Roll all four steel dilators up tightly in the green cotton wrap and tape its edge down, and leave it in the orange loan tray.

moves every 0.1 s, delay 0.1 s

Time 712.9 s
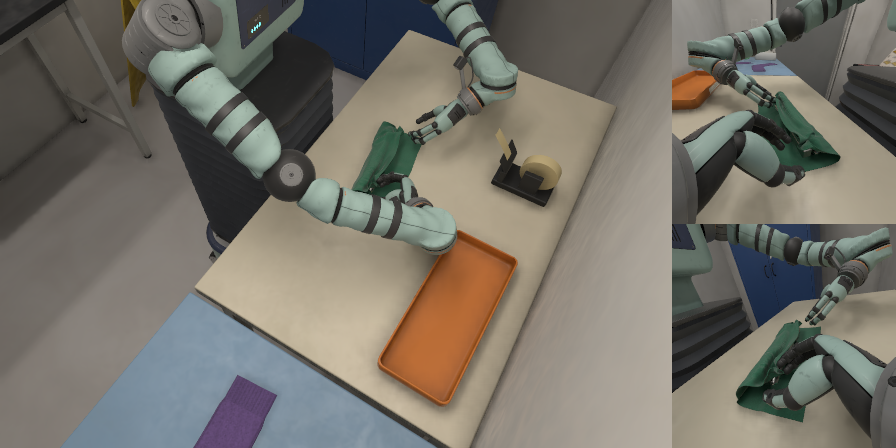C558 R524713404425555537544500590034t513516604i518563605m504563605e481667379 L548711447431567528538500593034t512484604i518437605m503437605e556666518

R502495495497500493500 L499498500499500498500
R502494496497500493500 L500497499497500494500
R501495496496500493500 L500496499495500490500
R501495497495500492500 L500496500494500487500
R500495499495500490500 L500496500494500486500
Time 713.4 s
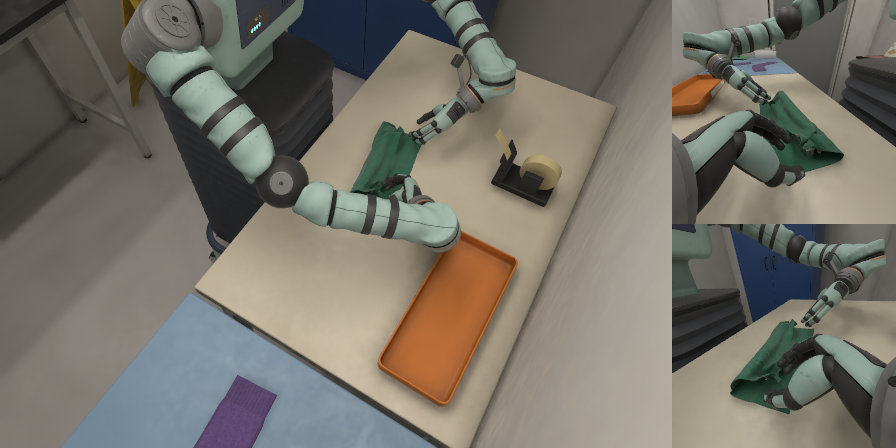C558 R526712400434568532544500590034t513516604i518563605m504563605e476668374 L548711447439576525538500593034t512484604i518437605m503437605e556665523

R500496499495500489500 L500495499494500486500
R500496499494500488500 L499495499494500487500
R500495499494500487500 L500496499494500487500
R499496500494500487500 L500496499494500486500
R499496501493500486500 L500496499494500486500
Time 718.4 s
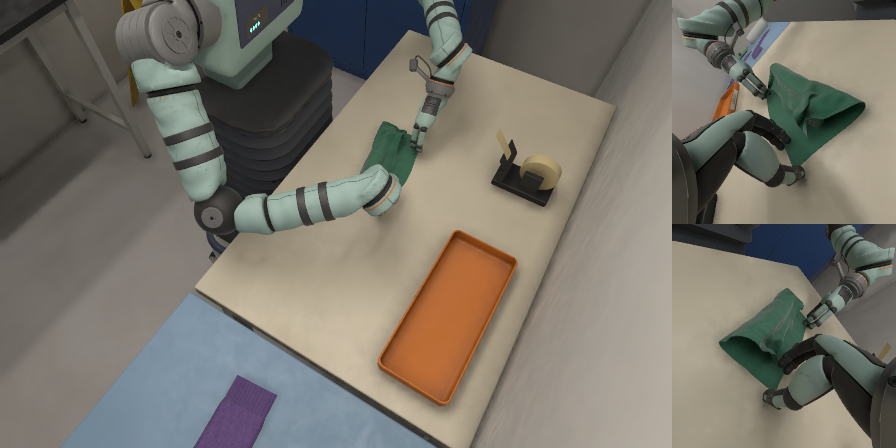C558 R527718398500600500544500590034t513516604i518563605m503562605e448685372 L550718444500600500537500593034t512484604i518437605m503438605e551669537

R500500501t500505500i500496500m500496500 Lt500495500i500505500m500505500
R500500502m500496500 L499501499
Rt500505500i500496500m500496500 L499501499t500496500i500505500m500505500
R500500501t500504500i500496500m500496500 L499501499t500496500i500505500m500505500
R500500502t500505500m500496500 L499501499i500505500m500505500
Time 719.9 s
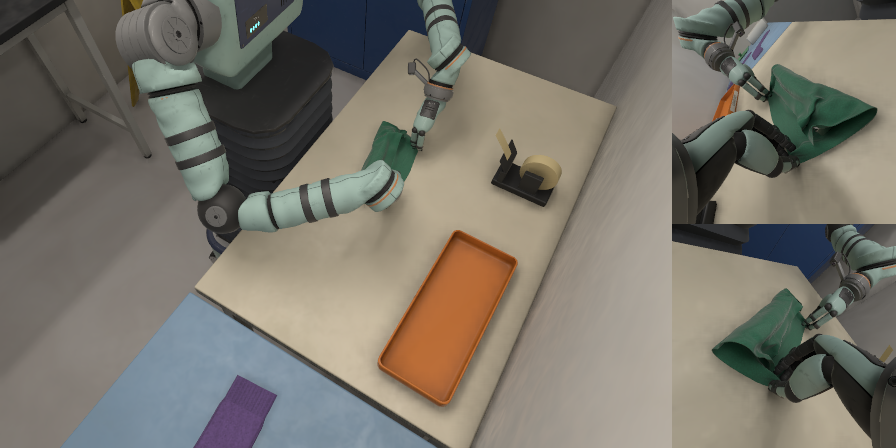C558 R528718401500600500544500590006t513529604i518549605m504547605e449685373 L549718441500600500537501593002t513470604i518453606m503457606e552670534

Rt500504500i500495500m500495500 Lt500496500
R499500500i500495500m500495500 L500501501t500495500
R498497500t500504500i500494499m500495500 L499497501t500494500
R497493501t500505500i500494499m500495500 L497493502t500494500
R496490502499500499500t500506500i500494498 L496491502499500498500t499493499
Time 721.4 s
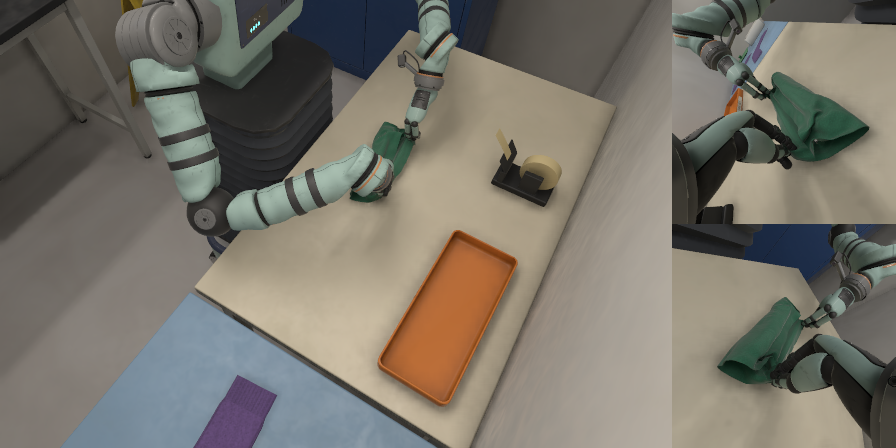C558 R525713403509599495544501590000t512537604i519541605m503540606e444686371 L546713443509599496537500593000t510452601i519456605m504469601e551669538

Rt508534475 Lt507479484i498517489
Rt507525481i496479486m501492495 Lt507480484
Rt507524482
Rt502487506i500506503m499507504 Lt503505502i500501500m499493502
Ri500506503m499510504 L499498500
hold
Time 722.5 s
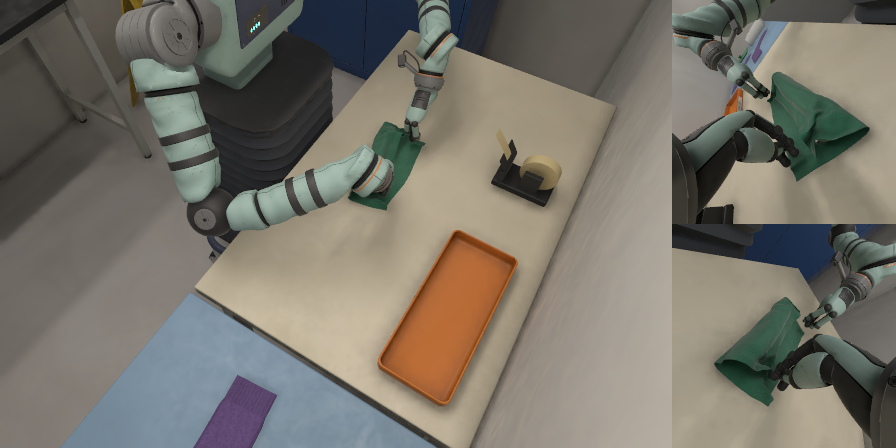C558 R525713403509599495544501590000t511548601i518539603m504534601e444686371 L546713443509599496537500593000t512447599i520464602m504466601e551669537

Rt500488504i501503501m499508504 Lt499514505i500494501m499493503
Rt499488504i501503502 Lt499514505i500495501m499494503
Ri501503501m499507503 Lt499511504i501498500m499495503
Ri501502501 Li501498501
Rt498488503
Rt497489503i501502501 Lm499495502
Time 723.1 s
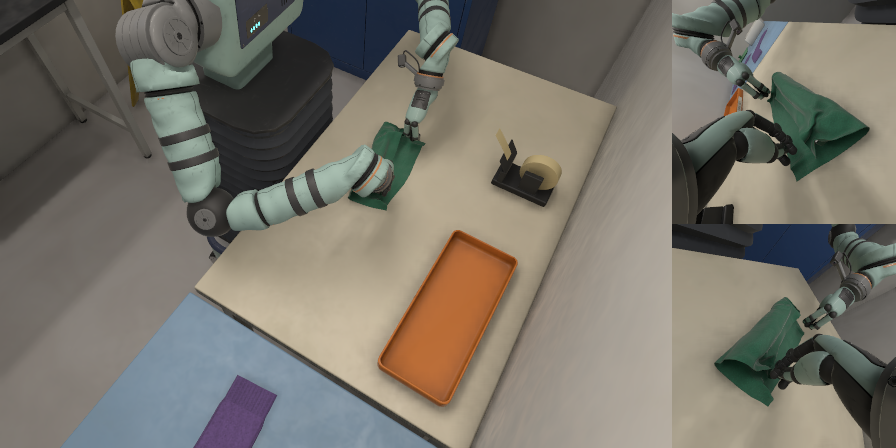C558 R525713403509599495544501590000t512548602i520540603m504536601e444686371 L546713443509599496537500593000t512450600i519459602m503464602e551669537

Ri501501501 Lt498510504
Rt497492502i501500501m499505503 Li501498501
R500499500i502499500m499506503 Lt498511504i502498501
R500499499501500499500t497484504i502506502m498512504 L501499500499500500500t497518505i503493502m498489503
R500500498t496474504i502516502m497521504 L502500500t498524506i502483503m499480504
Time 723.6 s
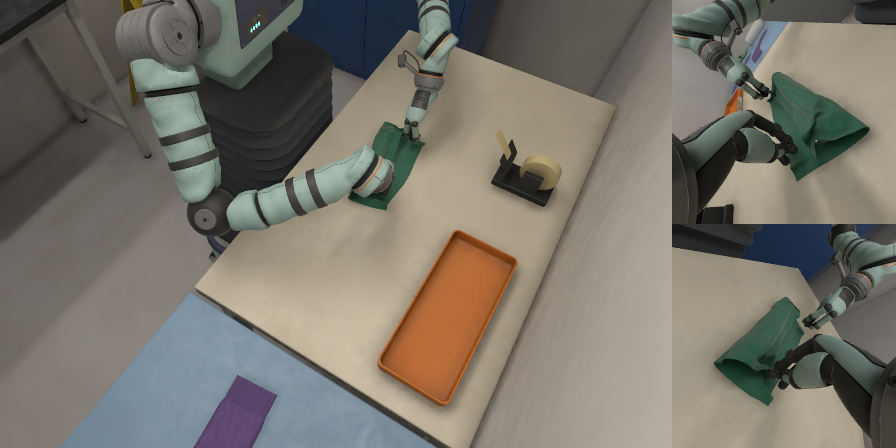C558 R526713402509599495544500590000t513547601i521540604m503537601e444686371 L546713442509599496537500593000t512452601i521459602m503462602e551669538

R501500498501500500500t496470503i501519501m498523503 L502500500499500501500t497532505i502479502m499480503
R501500497501500500500t497475502i499518500m499517502 L502499500t497527503i501483501m500481502
R501500497501500500500t500487500i498512500m501511501e501503503 L502499500499500500500t499516500i499491500m501489500
R500499498502500499500t502494500 L502500500499500500500t501507499
R500499498i498503500m501503500 L502500500499500501500i498499500
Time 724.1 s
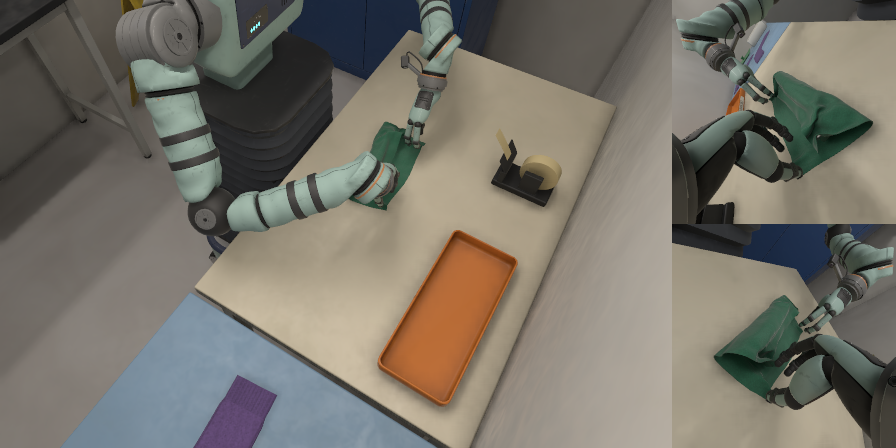C558 R526714401510600498544497590033t509517605i521562605m502562605e444687372 L548714442508599494538502593033t510484605i522438605m503438605e551670538

R501500497501500500500t502499500m501501500 L502499500499500501500i498500500
R501500497501500500500i498500500m501500500 L502499500i498500500
R501500497t501500500 L502500499499500501500t501500499i498500500
R500500498501500499500 L502500499498500501500
R500500498 L501500500t501500500
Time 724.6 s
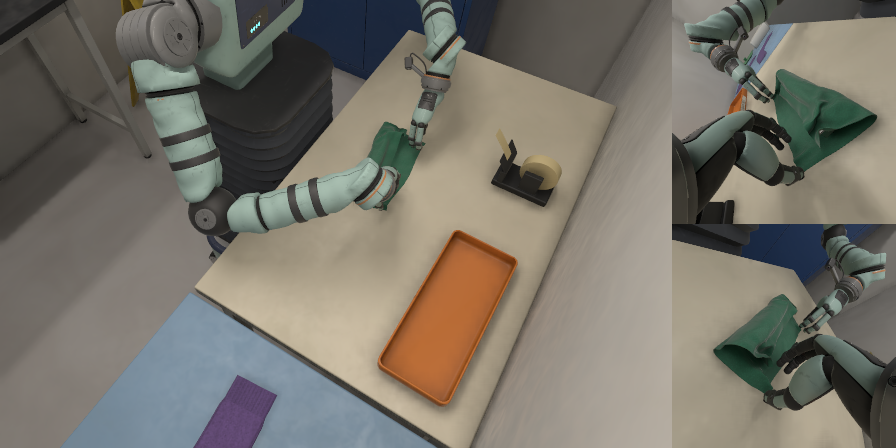C558 R527714399510599500544496590035t511516605i519563605m503563605e445686372 L549714442506600492538505593035t511484605i519437605m503437605e551670538

R500504499501500500500t501500500i499499500m500499500 L500504501t501500500
R499507500 L499507500t501500500i499500500
R499507501 L499507500i499500501
R499506501 L499505500
R499505500 L499505500
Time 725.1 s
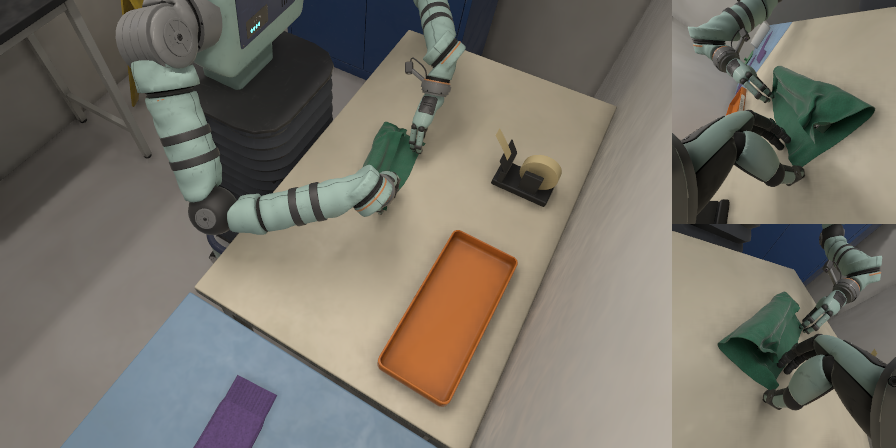C558 R528718399510599501544494590034t512516605i518562605m503562605e444688373 L550717442506599492537505593035t512484604i518437605m503437605e550672538

R499504500 L499505501
hold
R500504500 Lt502500501
Rt502500500
Rt502500500 Lt503500501
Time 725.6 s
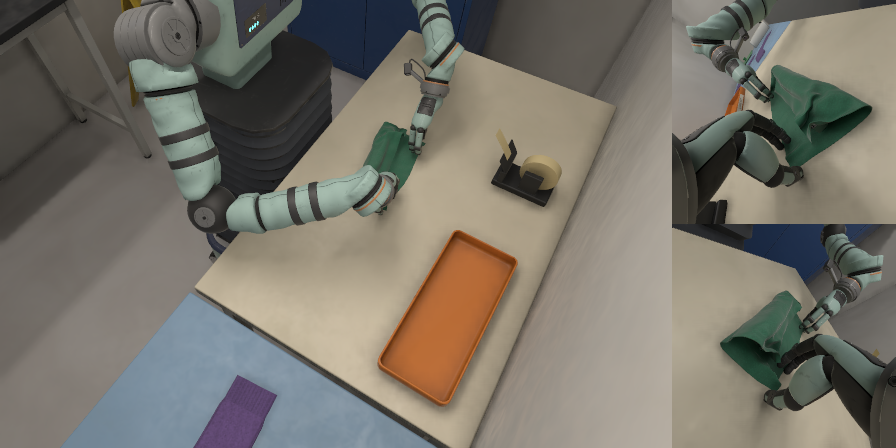C558 R527718399510599500544495590034t511516604i518562605m503562605e444688374 L549718442507599492537505593034t511484604i518437606m503437605e549672538

R500504500502499500500 L500504500499500501500
R500504500505499502500t502500501 L501503500498500505500t503501501
R501503499507500503500t503500501 L501503501498500507500
L501504501498500505500t504500500
hold
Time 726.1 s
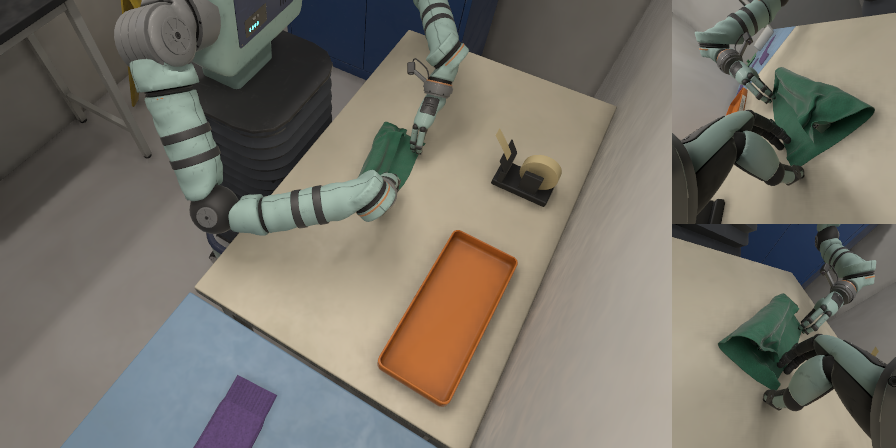C558 R528718399507600506543491590034t513516604i518562605m503562605e446687373 L550718442500600490537509592034t512484605i518437606m503437605e549672538

hold
L498504500t503501501
Rt501504500i500496500m500497500 L498504500500500500500t502497501i500505500m500503501
R499504502498500501500t500505500i500495500m500496500 L498504499503500499500t501496501i500506500m500504501
R500504503497500502500i500494500m500496500 L498503498504500499500t501495500i500506500m500505500
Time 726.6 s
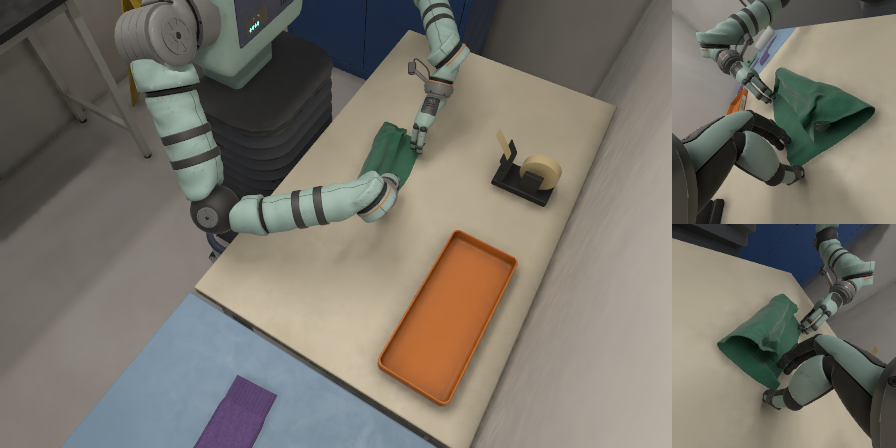C558 R528718399506600504543494590032t512516604i518559606m503560605e446687373 L550718442501600493537506593031t512483605i518441606m503439606e550671537

R501503503498500501500i500494500m500496500 L498503497t501494500i500506500m500506500
R501503503i500494500m500496500 L498503497500500500500t501493500i500506500m500506500
R501503503t501506500i500494500m500496501 L498503498i500506500m500505500
R500503503t501506500i500494500m500496501 L498503498t501492500i500507500m500506500
R500503503t501507500i500494500m500495500 L498503498t501491499i500507499m500506499
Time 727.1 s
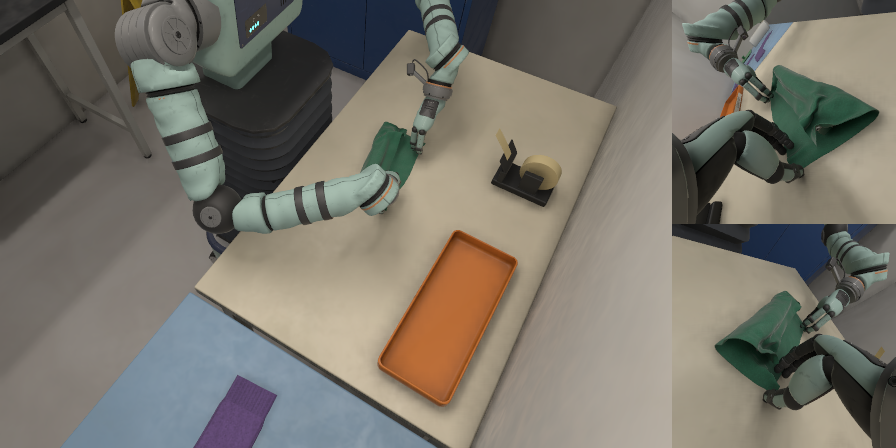C558 R528718400505600501544497590024t512516605i518551606m503555606e447686373 L549718441502600495537504593021t511482605i518449606m503447606e551671535

R501503503t501508500i500494500m500494500 L498503498t501491499i500507500m500506500
R501503503t501508500i500494500m500494500 L498503497t501490499i500506500m500506500
R501503503t501509499i500493499m500494499 L498503497i500506500m500505500
R500503503t501509499i500493498m500494499 L498503498t501492499i500507498m500506500
R500503503t501510499i500494498m500494500 L498503498t501491499m500506499
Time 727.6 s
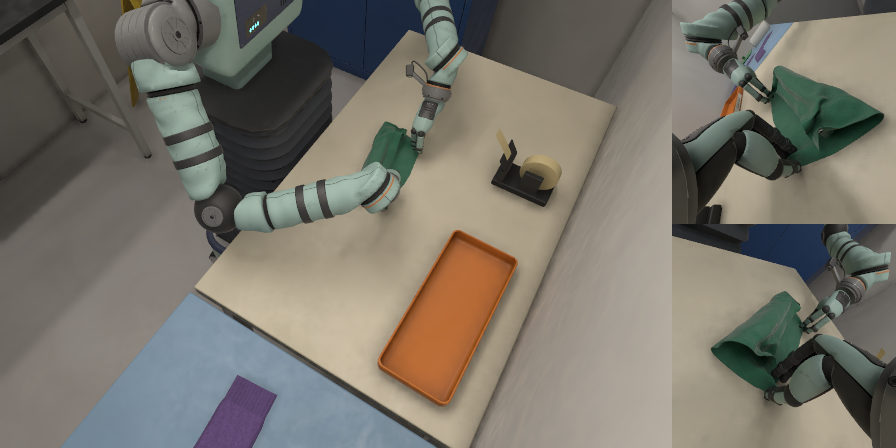C558 R529718401505600501544497590011t512520605i518542605m503546605e448686373 L549718440502600495537504593005t511475605i518459605m503455605e551671534

R501503503 L498503497m500506500
R501503503t501508499m500495500 Lt501492500m501505500
Rt501508500m500495500 Lt501493500
Rt501508500 Lt501492500
Rt501508500 Lt501490499
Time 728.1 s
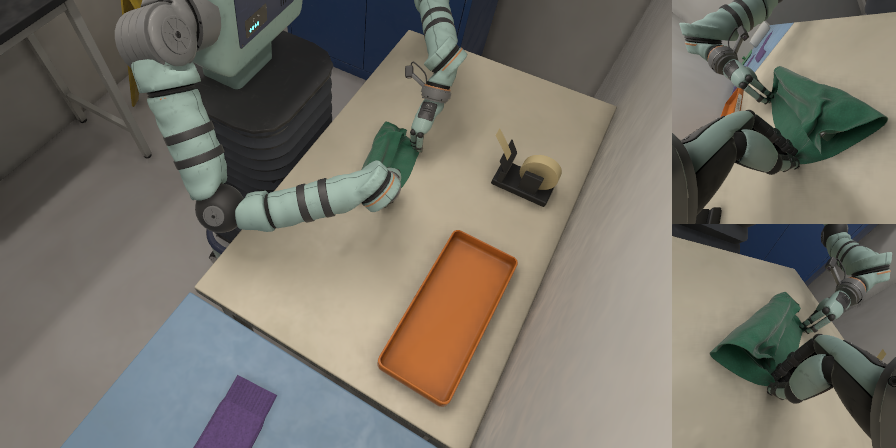C558 R529718402506600501543496590001t512526605i518539604m503540606e448687374 L548718439502600495537504593000t511471606i518461604m504461606e551672534

Rt501510499i500503501 Lt501488498i500498501
Rt501511499 Lt503481494i499506498m500506497
Rt501512499 Lt505466483i497517491m501511493
Rt501512498 Lt508453471i496528483m502516489
Rt502520493i499492497m501494497 Lt508453470i495528482m502516489
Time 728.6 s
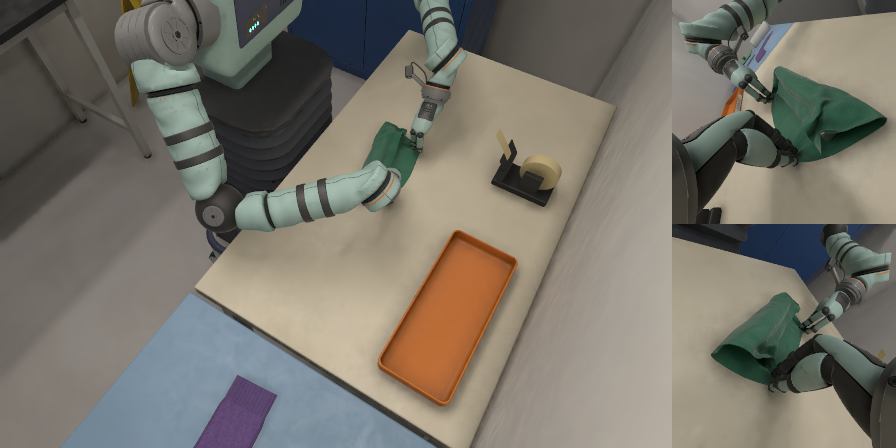C558 R529718402506600502544496590000t512531607i518542605m503539606e448687374 L548718439502600495537504593000t511467606i518459605m503461606e551672534

Rt505536483i497480490m502489493
Rt508547469i496471482m502484489
hold
hold
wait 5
R499499501 L499499501
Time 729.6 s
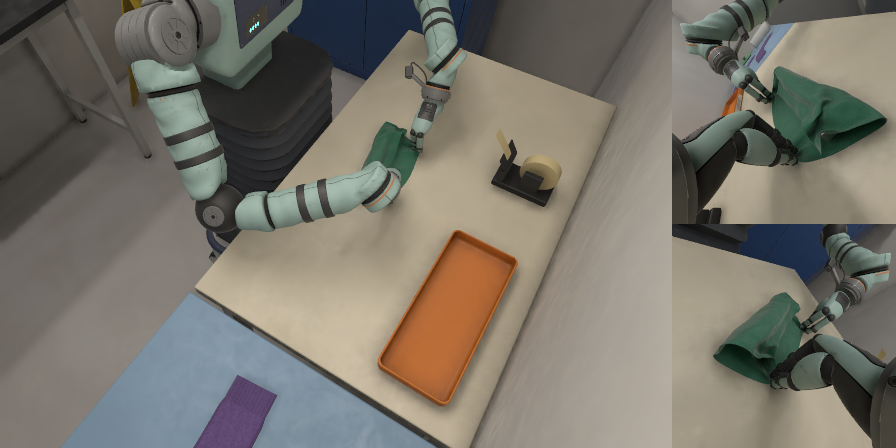C558 R529718402506600502543496590000t512534606i518541605m503539606e448687374 L548718439502600494537504593000t511466606i518459605m503462605e551672534

R498496502500500500500 L498496501501500499500
R497494502499500499500 L497494501501500498500
R496493502498500498500t508545470 L495493502500500497500
R496493502497500498500 L494493503499500497500
R496494502497500498500 L495494502499500497500
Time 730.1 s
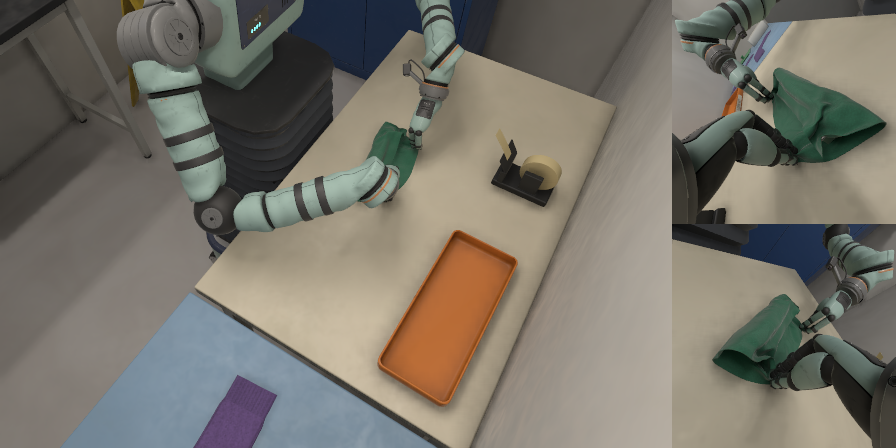C558 R528716402507600500543497590000t512535606i518541605m503539606e447687373 L547716439505600495537502593000t512466606i518459605m503463605e551671534

R496495502498500497500 L496494502499500496500
R497495501498500497500 L496495502500500496500
R496495502498500497500e496504504 L495495502500500496500
R495495502498500497500 L495495502499500496500
R496495502497500497500 L495495502499500496500
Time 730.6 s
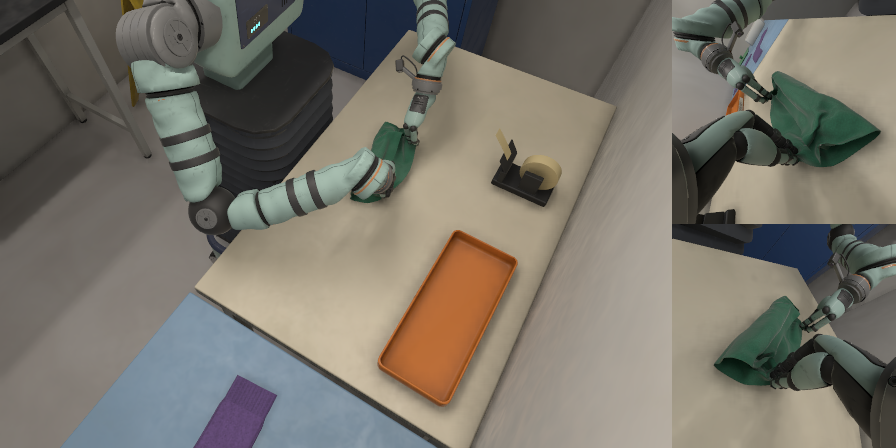C558 R526714403513599495543499590000t512535605i518541605m503539606e443688374 L545713440513599494537501593000t512466606i518459605m503463605e551671536

R496496502498500497500 L495495502499500497500
R497498502499500498500
L499498500500500499500
hold
hold
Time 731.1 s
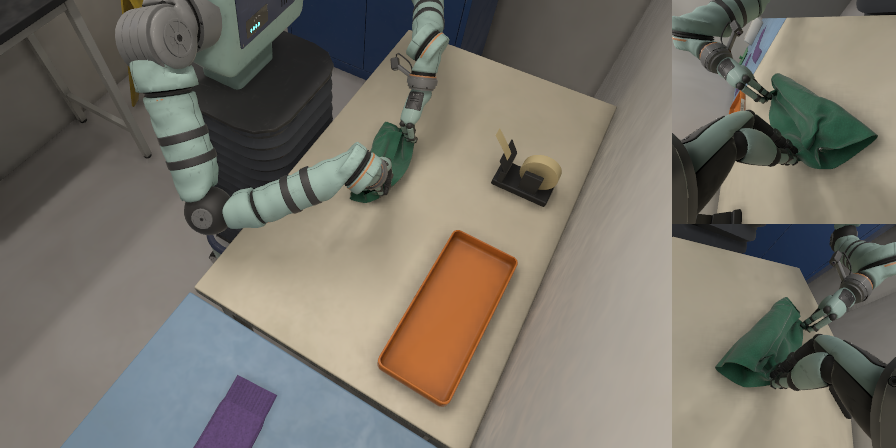C558 R526713404516598493543500590000t512535605i518541605m503539606e442688374 L544712440517598493537500593000t512466606i518459605m503463605e551671537

R499498500
L498498501
R498497501499500498500 L497497502499500498500
R496496501498500497500 L496496503498500497500
R495495501498500496500 L495496503498500497500
R496495502498500496500 L495495503499500496500
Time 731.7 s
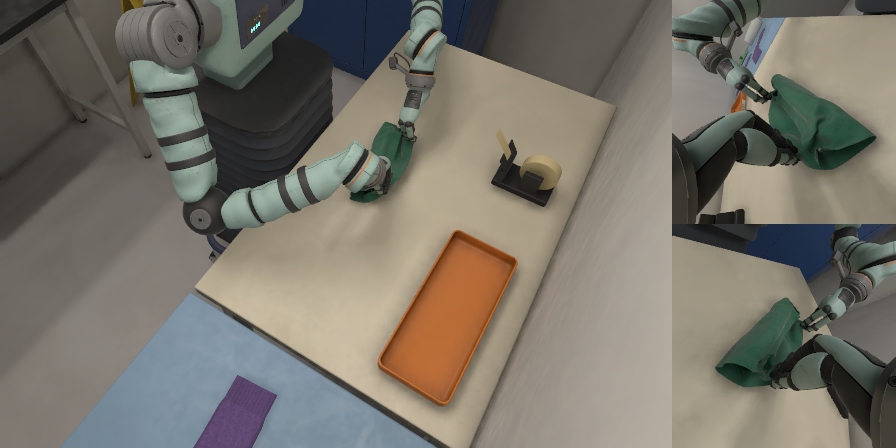C558 R525712404518598491543500590000t512535605i518541605m503539606e441689374 L544712441519598492537500593000t512466606i519459605m503463605e550671538

R496496502498500497500 L495495503499500496500
R495496501498500497500 L495496503498500496500
R495496501499500496500 L495496503498500496500
R495496502499500496500 L494496503499500496500
R495497503498500497500 L494497503499500496500
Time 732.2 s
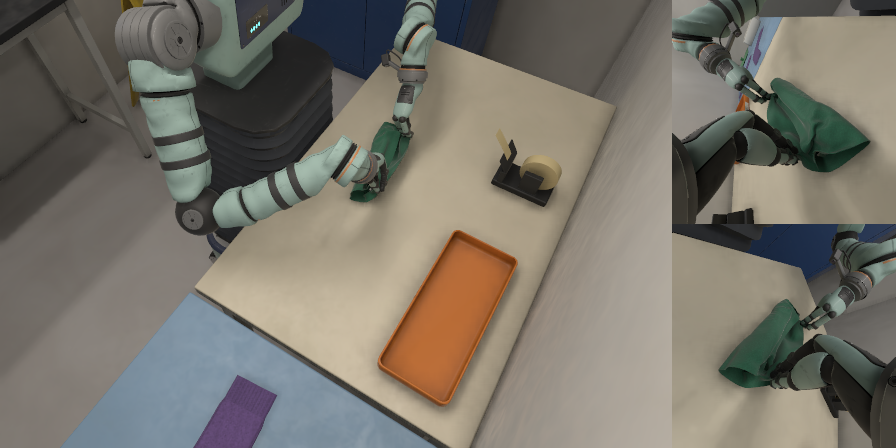C558 R523710404525596488543500590000t512535605i518541605m503539606e437690375 L541710442526596489537500593000t512466606i519459605m504463605e549672540

R494497502498500496500 L494497504498500497500
R494497502498500496500 L494497504498500497500
R494497503498500496500 L494498504499500496500
R493498503498500497500 L494498503499500496500
R494498502498500497500 L494497503498500496500
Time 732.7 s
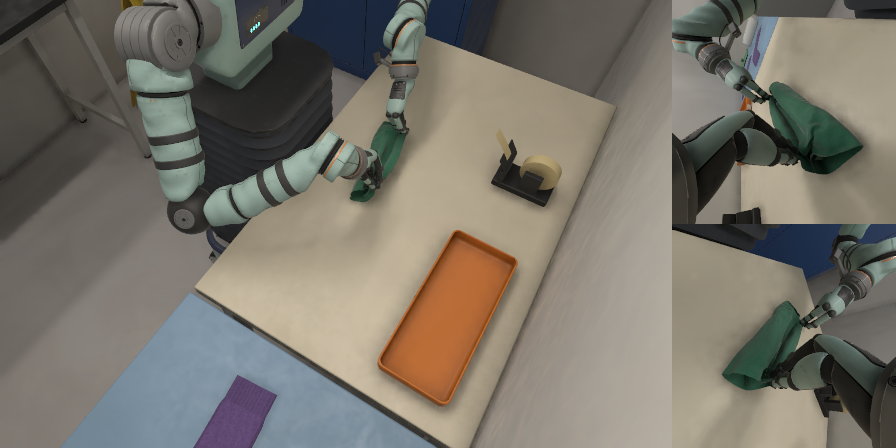C558 R520709405532593485543500590000t512535605i518541605m503539606e431692376 L539709444533593487537500593000t512466606i519459605m504463605e546674542

R494498502498500496500 L494497503498500496500
R494497502 L495497503499500497500
R496497502499500498500 L496498502499500498500
L498499501
hold
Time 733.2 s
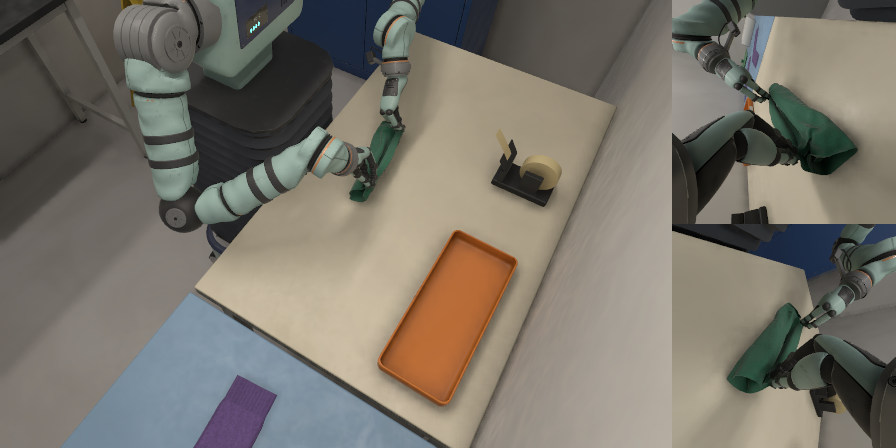C558 R518708406537591482544500590000t512535605i518541605m503539606e428693378 L537708445538591485537500593000t512466606i519459605m504463605e544676543

hold
R497499501500500499500 L497499502500501499500
R494499502499500498500 L494499503499501498500
R493499503499500497500 L493499504499500497500
R494500503499500497500e492504507 L493500504499500497500
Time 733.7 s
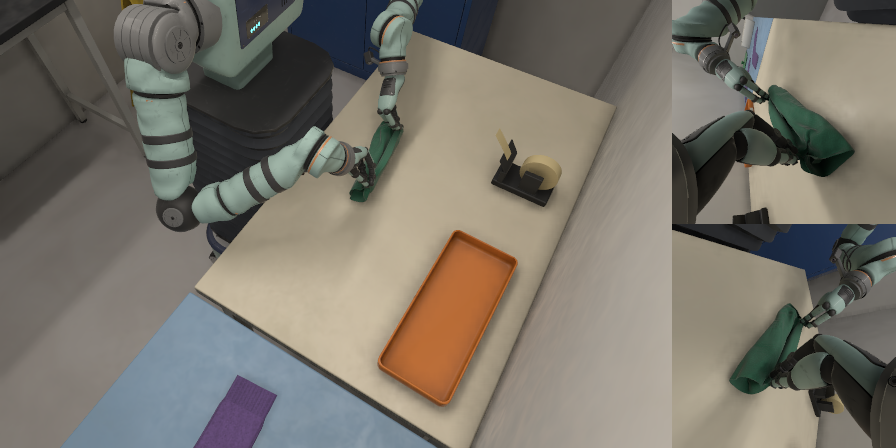C558 R517709406539590482544500590000t512535605i518541605m503539606e426693378 L535708446540590483538500593000t512466606i519459605m504463605e544676544

R494499502498500498500e493504507 L493500504499500497500
R494499502498500498500 L493499503499500497500
R494500502499500498500 L494500503499500498500
R494500502499500498500 L494500504499500498500
R494500502499500497500 L493500504499500497500
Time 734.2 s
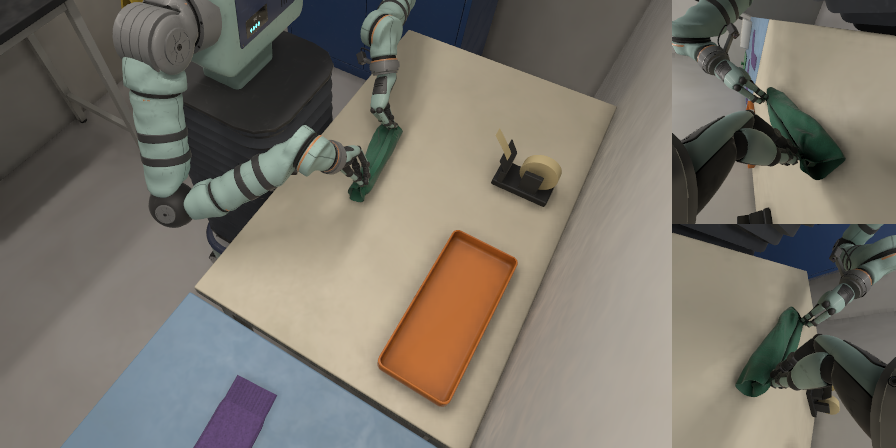C558 R514709407543588479544500590000t512535605i518542605m503539606e421695382 L532709448544588482538500593000t512466606i519459605m504463605e540679546

R494500503499500497500 L494500503499500497500
L496499502
hold
hold
hold
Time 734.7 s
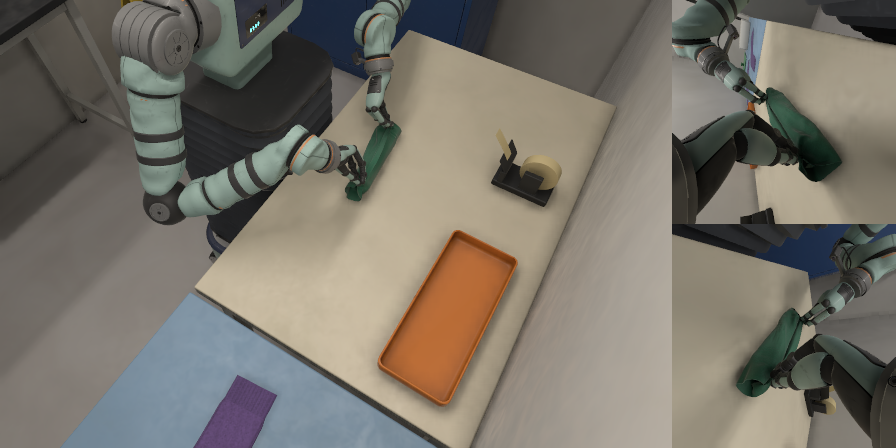C558 R513709408545587479544500590000t512535605i519542605m503539606e419696383 L530709448546587481538500593000t512466606i519459605m504463605e538680547

R497498501 L498499502
R496498502 L496499503
R495499502 L495498503
R495499502 L495498503500500501500
R496498502 L495499502
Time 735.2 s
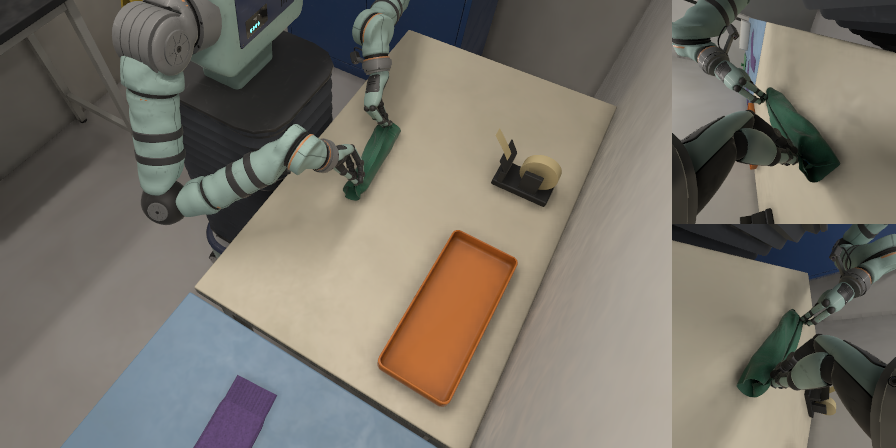C558 R511709408545587479544500590000t512535605i519542605m503539606e417696383 L529709449546587481538500593000t512466606i519458605m504463605e538681548

R496498502 L496499502
L496499503
L495498503
hold
hold
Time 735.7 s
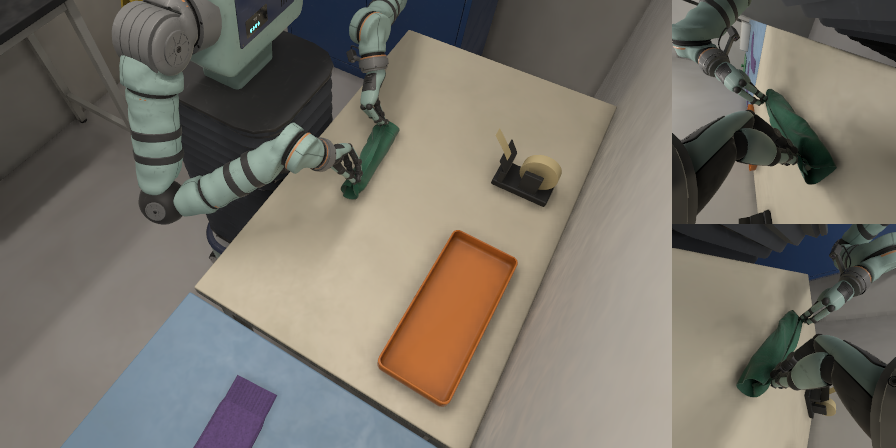C558 R510709409545587479544500590000t512535605i519542605m503539606e416696384 L527709450546587481538500593000t512465606i519458605m504463605e537681549

hold
Rt507540475i496475485m502487491 L499499501
Rt504522489i498489494m501498496
Rt501498498i499506499m500511499
Rt501488499i500514500m500513499
Rt501485499i499513499m500515500
Rt501486500i499512500m500511501
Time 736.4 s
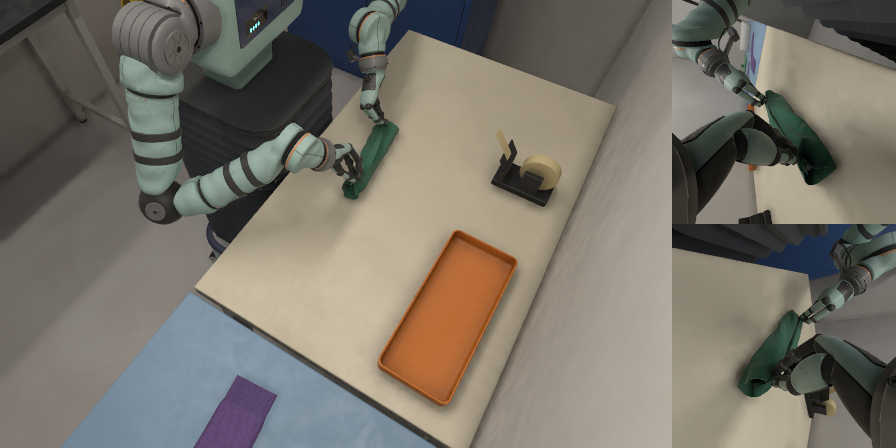C558 R510709409545587479544500590000t512534604i518546605m503547604e416695384 L527709450546587481538500593000t512466606i519458605m504463605e537681549

Rt500494500i499509500m500504501
Rt500499501
R498496501i500501500
R495491501i500497501
R494489501502500502500t500501500i500496501
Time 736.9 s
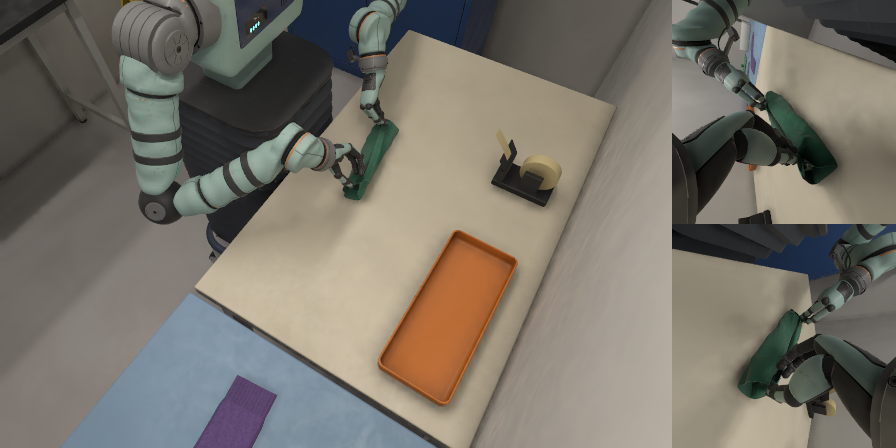C558 R510709409545587479544500590022t513523605i517559605m503555605e416695383 L527709450546587481538500593000t512465606i519458605m504463605e537681549

R494489500504499503500
R496489500505499504500
R498490500506500504500e507496492
R500491501507500505500
R502492502508499505500 Li495529481
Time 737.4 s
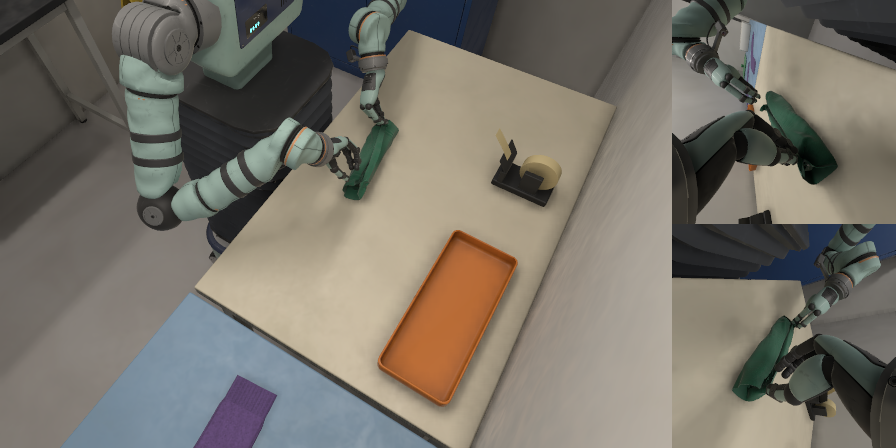C558 R508704409540590485543495590019t513524605i517555606m503555605e418693378 L527709450546587481538500593000t512465606i519458605m504463605e537681549

R505493502508498505500
R508495502509498506500
R511496503510498507500
R512496503511498507500
R513496503511498506500
